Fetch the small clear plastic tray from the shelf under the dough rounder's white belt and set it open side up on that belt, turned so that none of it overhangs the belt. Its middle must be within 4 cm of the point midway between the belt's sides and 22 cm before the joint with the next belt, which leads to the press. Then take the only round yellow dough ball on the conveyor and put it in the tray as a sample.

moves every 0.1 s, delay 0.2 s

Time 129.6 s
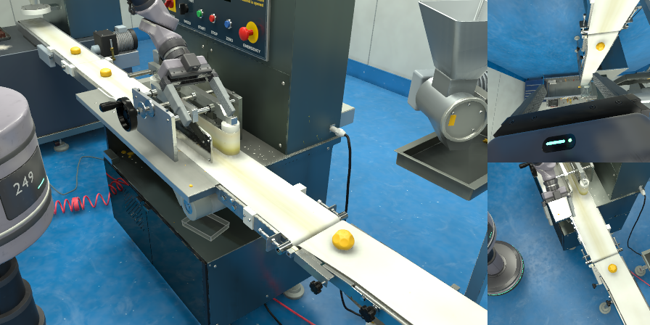C531 R481612484547559434576511564110e414508497

hold
R500501500
R500505500e500505500
R500509500e500510500
R500513500e500514500
R500517500e500517500
R500521500e501521501
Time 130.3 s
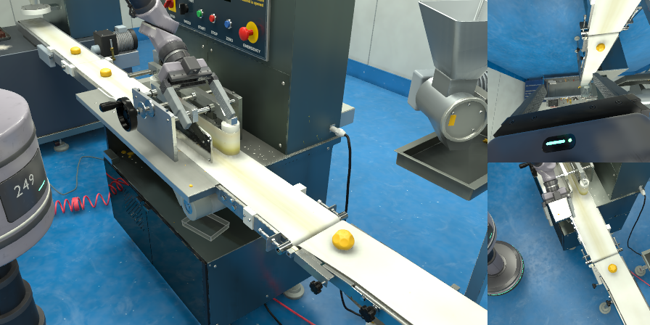C531 R481615484547559434576511564110e414511497

R500525500e502523501
R500524500e501522501
R500520500e500520500
R500519500e500519500
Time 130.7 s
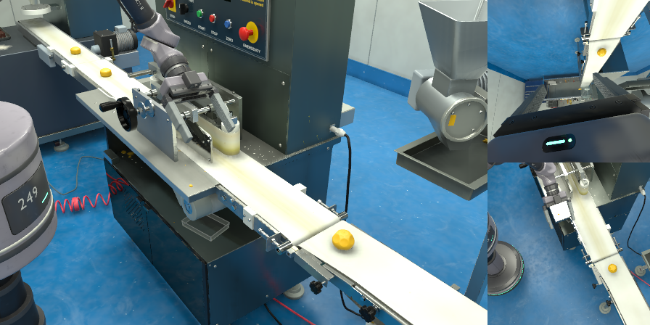C531 R481624484547559434576511564110e414520497

R500518500e500518500
R500517500e499517500
R500519500e500519500
R500519500e500519500
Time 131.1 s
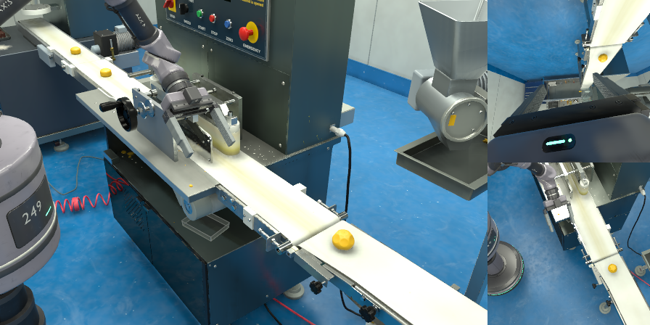C531 R481633484547559434576511564110e414528497

R500518500e500519500
R500520500e500520500
R500520500e500520500
R500518500e500519500
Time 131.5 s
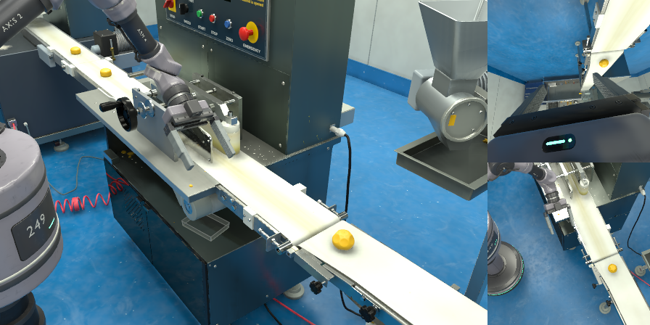C531 R481641484547559434576511564110e414537497

R500518500e500518500
R500518500e500518500
R500518500e500518500
R500518500e500518500
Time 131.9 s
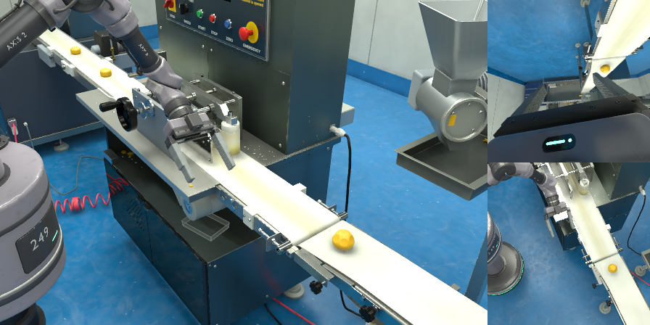C531 R481650484547559434576511564110e414545497

R500519500e500519500
R500520500e500520500
R500519500e500520500
R500519500e500520500
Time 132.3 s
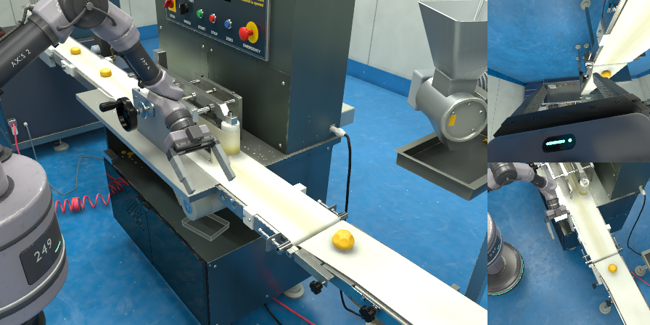C531 R481658484547559434576511564110e414554497

R500520500e500520500
R500520500e500520500
R500519500e500519500
R500519500e500519500
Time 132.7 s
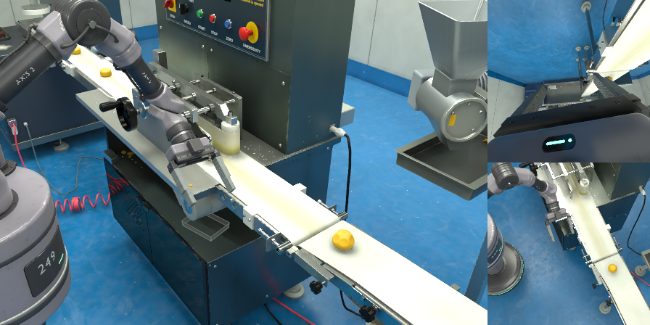C531 R481667484547559434576511564110e414563497

R500517500e499518499
R500513500e498516498
R500508500e498510499
R500504500
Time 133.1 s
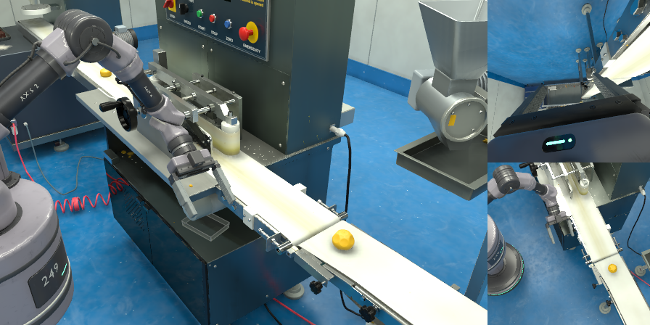C531 R481676484547559434576511564110e414571497

hold
hold
hold
R494507501505502501495
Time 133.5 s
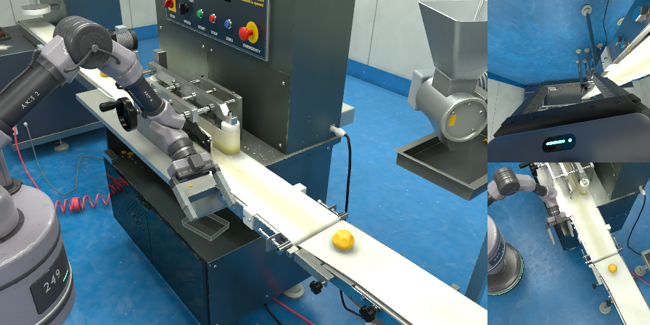C531 R481677484547559434576511564110e414574497

R487512502510505502490
R484514503513506503500
R484515504515507504484
R483516504516507504500
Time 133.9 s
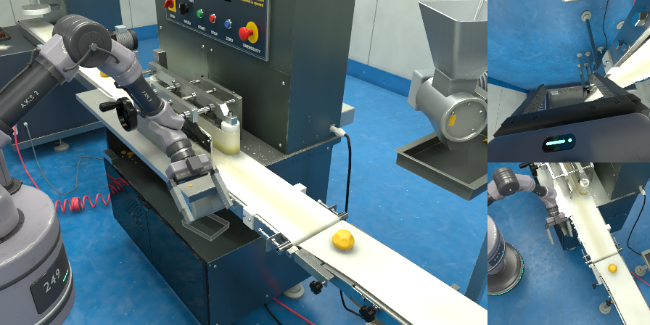C531 R479680484544564437578507562110e413572496

R483516504516507504495
R483516504515507504500
R484516505515507504495
R484517506516507504500
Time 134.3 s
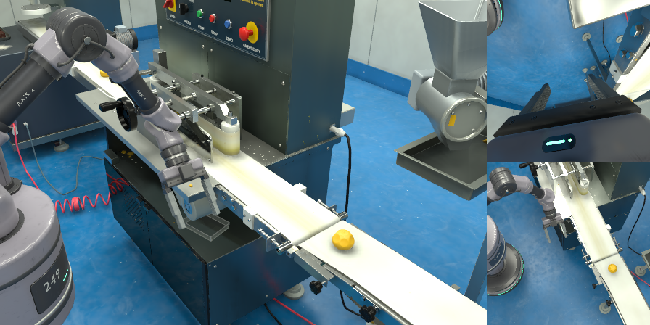C531 R471687486535579450584498554089e412568492

R484516507516507504495
R484516507516507504500
R484517507516507504495
R484517507516507503500
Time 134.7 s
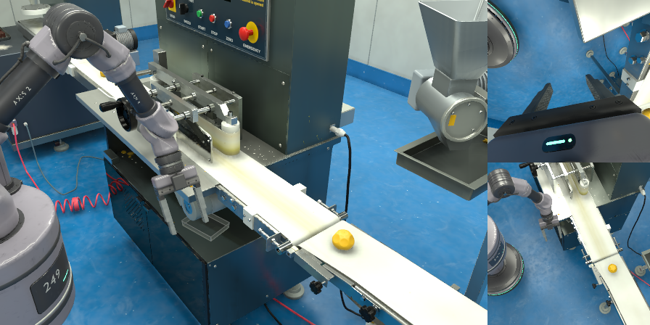C531 R464694489526590466590491543079e413565488

R484517508515507503495
R484517509515507503500
R485517509516507503494
R485518510516507502500
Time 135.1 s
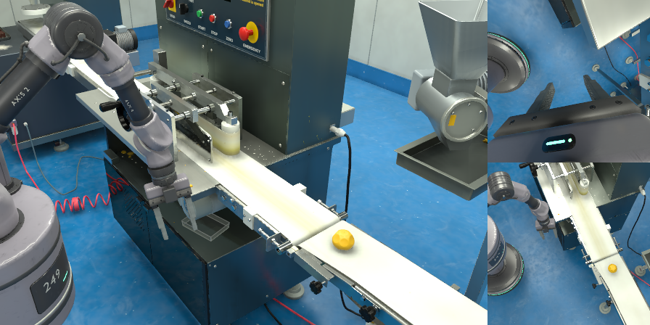C531 R457702492520597485594486530069e414564484

R485519512516507502495
R485520515517508502500
R485522517517508501494
R486524519517508500500
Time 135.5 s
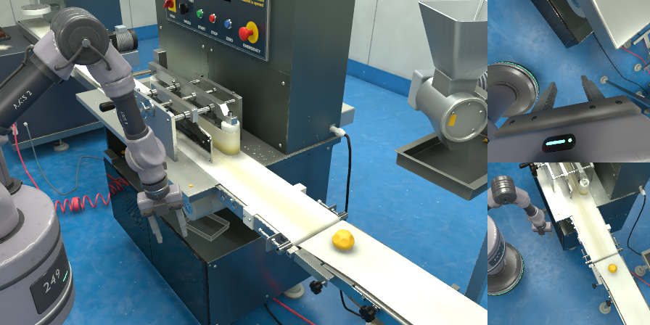C531 R451709497516599506597483516058e418566481

R488524521517508499494
R489524524517509499500
R491524527517509499495
R492524529517509498500
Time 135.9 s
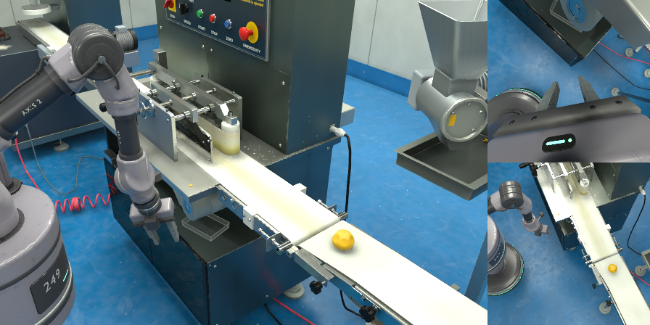C531 R445719506518594528598481499046e425576483

R494524531517509498494
R495525533517509498500
R496525534517509497494
R497523534517509497500
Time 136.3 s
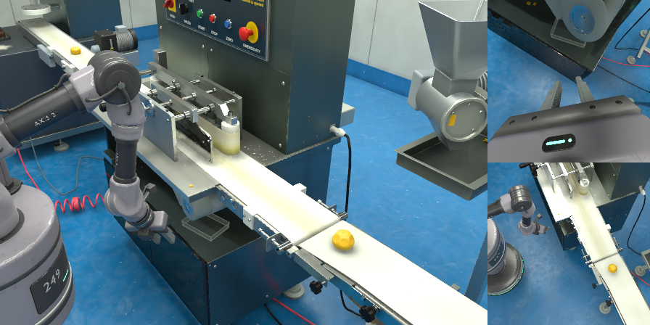C531 R442730519526584547596481480035e430593490

R498521535517508497495
R499519536517508497500
R500516536517509496500
R502513536516509496500
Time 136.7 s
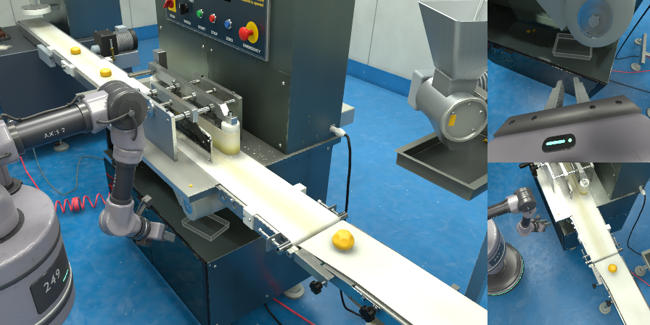C531 R441740534537570562591485462024e428614501

R504510537516508496500
R505506536516508496500
R505502533515507496497
R505500528512506497500
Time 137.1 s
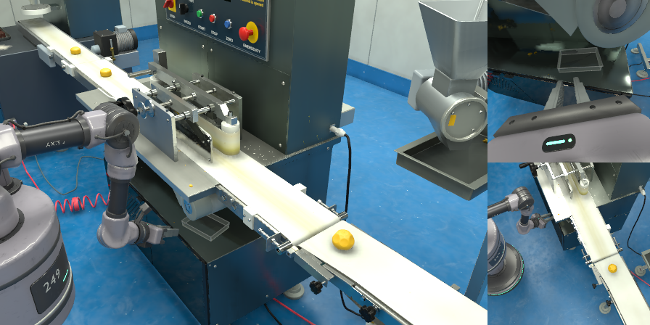C531 R443746550549551571585491448024e418632511

R505499523510505497497
R504499517507504498500
R502499512505502498500
R501499507503501499500
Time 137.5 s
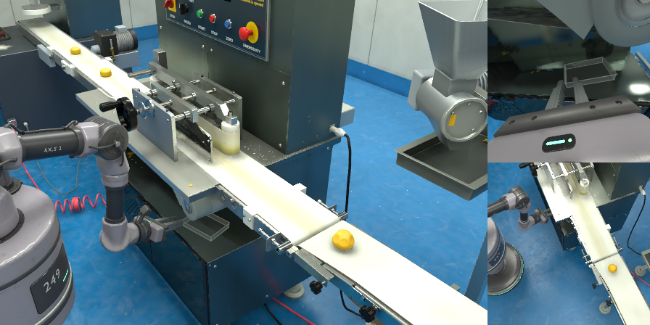C531 R446746563558535574579498439021e409642516

R501500503
hold
hold
hold
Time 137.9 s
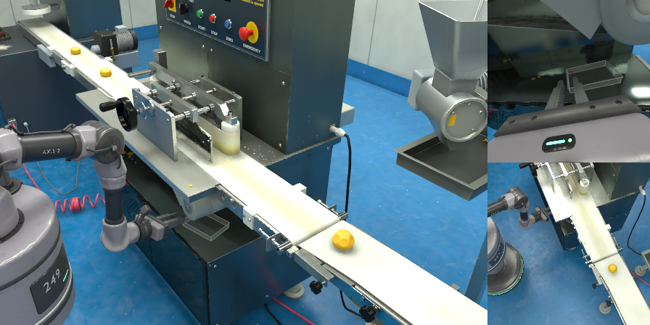C531 R447745566560530574578500437021e406645517

R507503512
R514505523500501500500
R516507524
R514509521500500500497
R513510518
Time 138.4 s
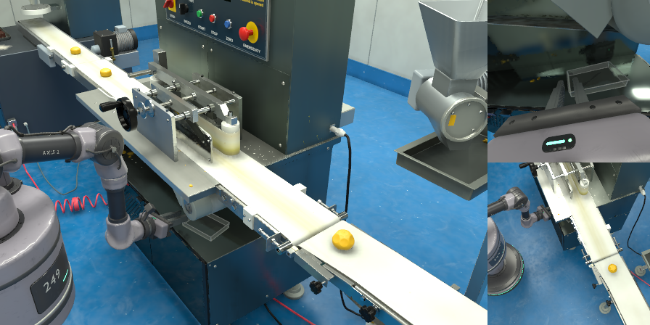C531 R450747571561530574577500436021e405647517

R512511515
R510510512499500501497
R507507509
R504504504
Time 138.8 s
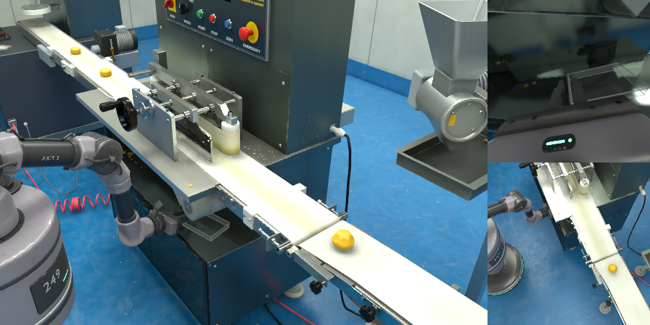C531 R456751580561529574577500436018e404653514

hold
hold
R499501500500500500497
hold
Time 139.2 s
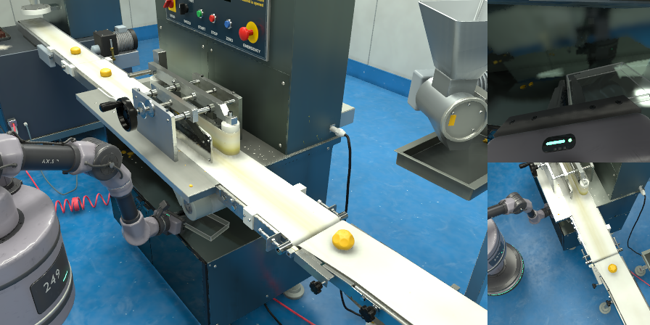C531 R458753582561530574577500436015e404656513

R500501500500500500497
hold
R500501499500500500497
hold
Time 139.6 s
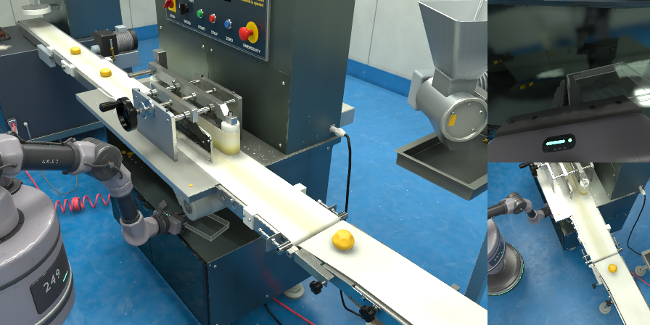C531 R458753582561530574577500436008e404656513

R499501499
R495496494
R491492489
R490491488
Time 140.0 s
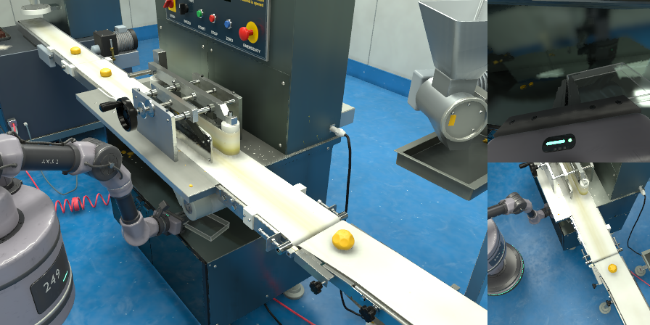C531 R458753582561529574577500436003e404656513

R491494489
R494496493500500500500
hold
hold
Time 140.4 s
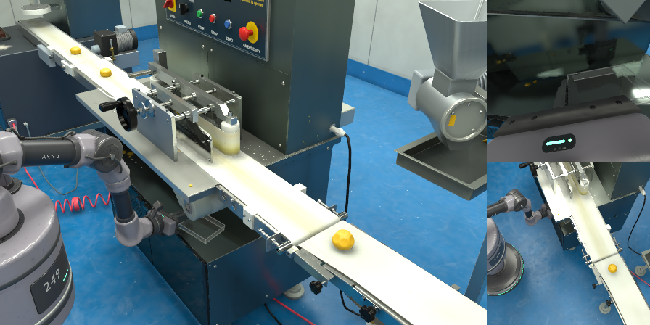C531 R454750577561530574577500436003e405651515

hold
R500497482
R499493462500501499500
R501490453500502498500
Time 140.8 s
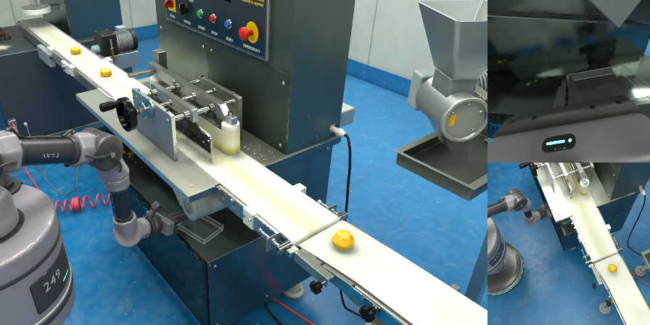C531 R453749575561530574577500436003e405650516

R503489450
R506488448500501499500
R508485449500502499500
R509482450
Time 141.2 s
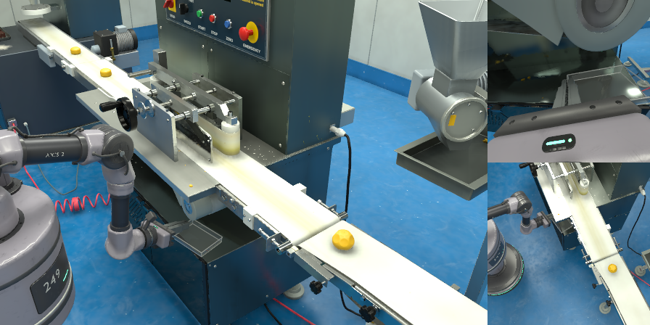C531 R453744554562530572576498435003e414645511

R509480451500501499500
R510477452
R510472455501501499500
R510468458
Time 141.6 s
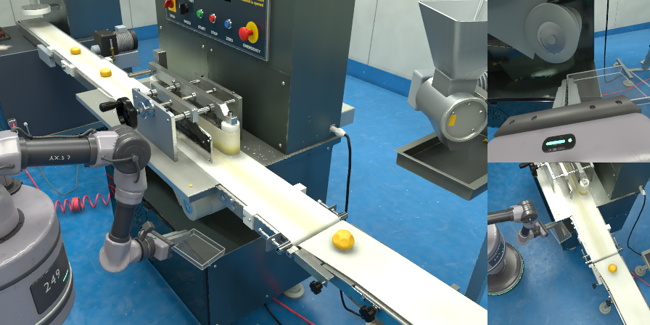C531 R457736532564531571575497434003e428639497

R509464461
R507459465
R506456469501501500500
R505454473
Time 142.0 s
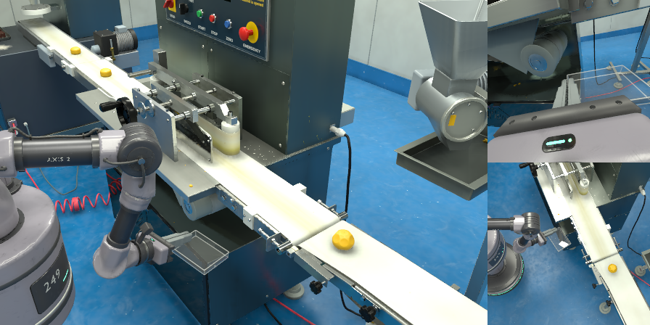C531 R460721514565530570574497433003e441628476

R505451477
R505449481
R506448486
R511449493
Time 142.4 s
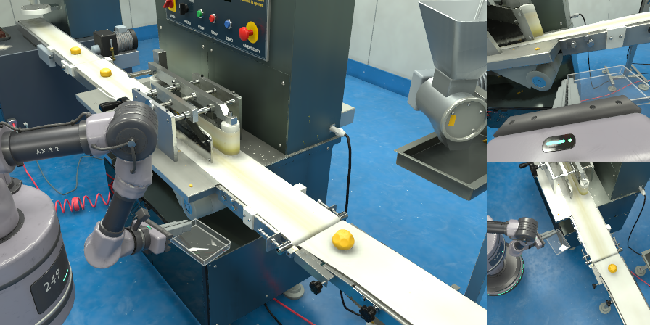C531 R462701503565530569573498432003e444607460

R518451501500500499500
R526458512500501499500
R532467522
R537477528
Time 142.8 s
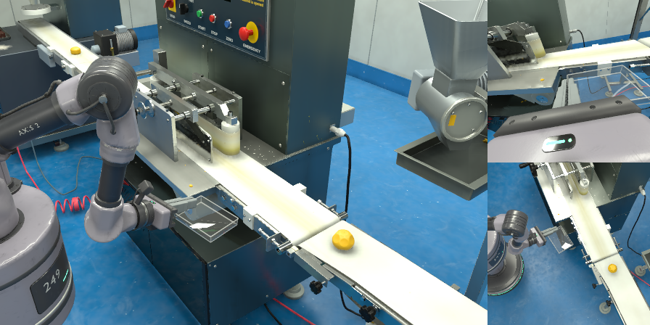C531 R468679501565530569573498432003e436582454

R539484532501501499500
R540490535
R539496536499501500500
R537502536499501500500
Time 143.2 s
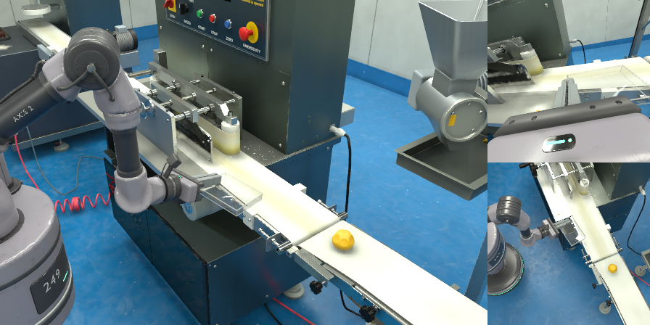C531 R485670514566529569573498431003e429571463

R534507536499501499500
R528513532499500498500
R521517525499499498500
R512520515499498499500
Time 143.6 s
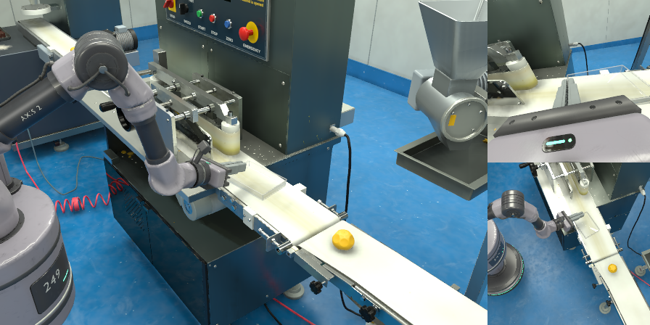C531 R501671530567529569572497431003e429575473

R504520506500498500500
R501517501500499500500
R500513500500500500521
R500508500
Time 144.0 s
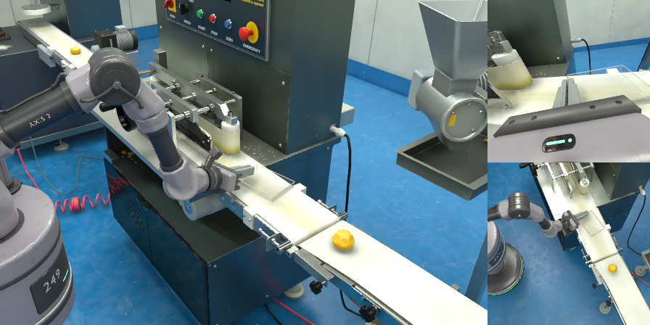C531 R506679536565529570574496433003e433585477

hold
hold
hold
hold
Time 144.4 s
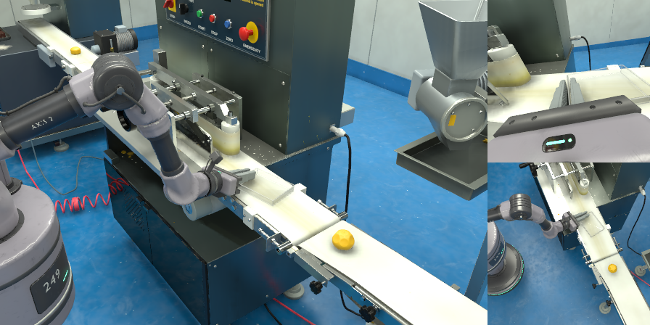C531 R506682536565529570574495433021e434588477

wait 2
R498488498
R497476495499500500500
R499472490497502503500
R502475486494505507500
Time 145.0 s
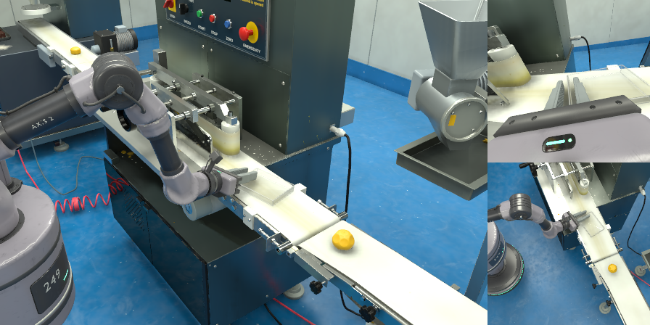C531 R506680536565529570574496433024e433586477

R505485483492507510500
R507495481490508511500
R509501479490509511500
R509502478490510510500
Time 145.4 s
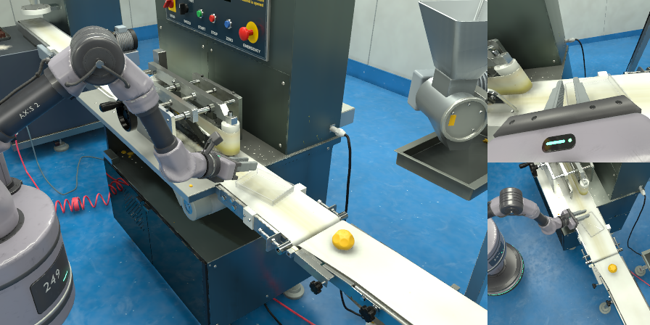C531 R506670530566540563570497429024e426572474

R510502476490511510500
R511503474490512511503
R513502472491512510500
R516502470492513509510
